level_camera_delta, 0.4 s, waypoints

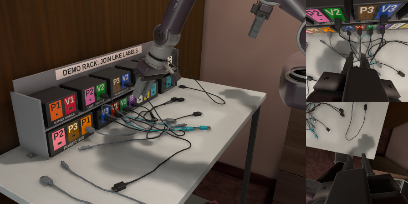R 416 198 1243, -29 96 5, 20 1 98, 29. L -41 348 935, -37 90 21, 69 11 72, 23. Base. Camera 490, 0 38 93, 100 -1 0

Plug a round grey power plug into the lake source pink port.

R500500500500500500500 L477470456500502496500 B500500500
